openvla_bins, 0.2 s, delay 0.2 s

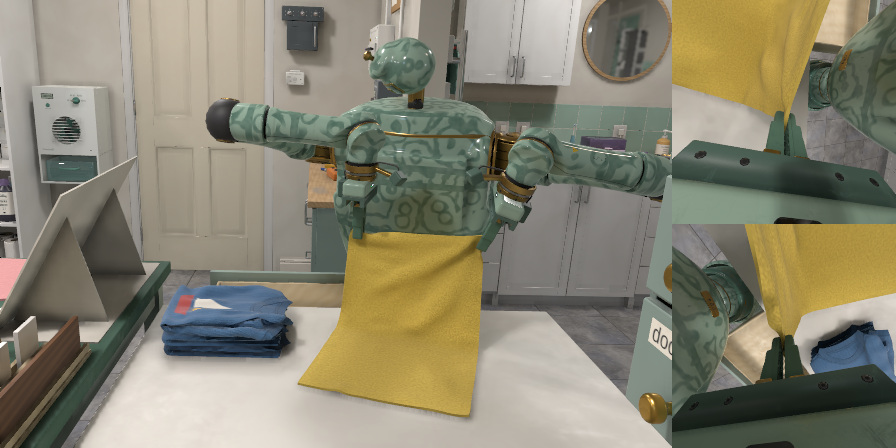R 48 17 1238, -3 94 33, -30 31 -90, 5. L 295 38 1160, -32 80 51, 19 -47 86, 3. Base. Camera 1346, 3 -96 -26

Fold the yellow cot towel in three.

127 142 125 139 129 125 0 127 142 124 134 131 127 0 128 128 128
